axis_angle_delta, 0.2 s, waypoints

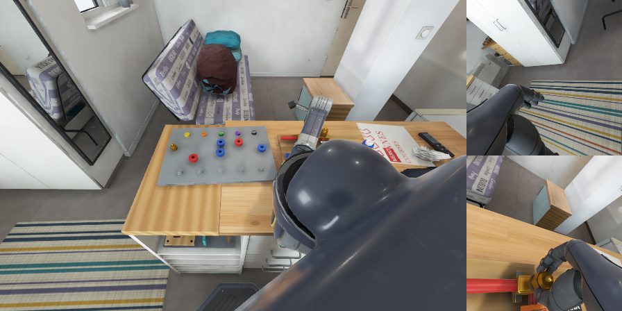R 313 -778 984, 0 0 -100, 30 -95 0, 21, tips 12 30 124, 24 64 125, 6 67 125, -10 42 56, -22 42 51. L 422 329 1065, 0 0 -100, -100 0 0, 96, tips 15 12 123, 21 -106 124, 4 -106 125, -13 -107 122, -28 -104 102. Base. Head -45 48. Camera 88 -57 1549, 47 -47 -74, -71 -71 0

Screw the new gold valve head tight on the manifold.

right position: -0.1 -0.1 0.2; rotation: 0.00 0.00 -1.00 14.7; gripper: 0.6; thumb: 0.6 3.0 -1.2; index: -0.2 -1.3 -0.4; middle: 0.0 -1.6 -0.6; ring: 0.0 0.0 0.0; little: 0.1 0.0 0.1
left position: 0.0 0.0 0.0; rotation: -0.70 -0.72 0.03 0.1
base: 0.0 0.0 0.0
head: 0.7 -0.2
